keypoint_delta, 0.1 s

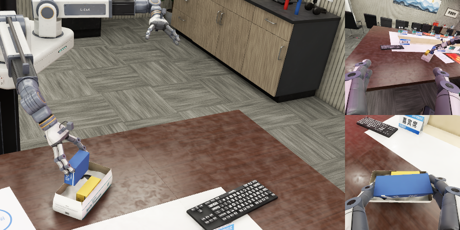R -215 958 1307, 64 74 -21, -29 -2 -96, 103, tips 0 -60 146, 12 60 147, -12 60 147. L 47 753 2039, 23 34 -91, -95 -12 -28, 126, tips 0 75 145, 12 -74 147, -12 -74 147. Camera 1119, 6 49 87, 99 -12 0

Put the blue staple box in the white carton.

R494502495502494481503498511t500520501i500483501m500482501 L500500500
